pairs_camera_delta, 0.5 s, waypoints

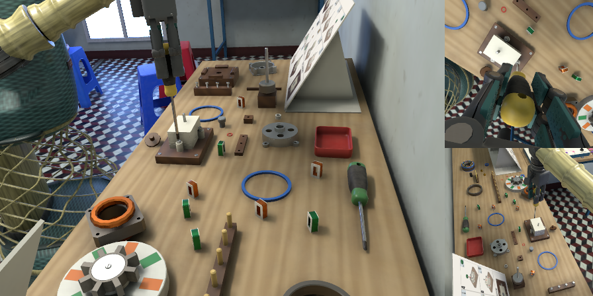R -101 -160 702, 9 86 50, 14 49 -86, 31. Camera 423, -8 -86 -51

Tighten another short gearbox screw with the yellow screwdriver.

position x=-4 y=-1 z=+3 rotation rx=-5.5 ry=-53.5 rz=-31.6 grip=-9
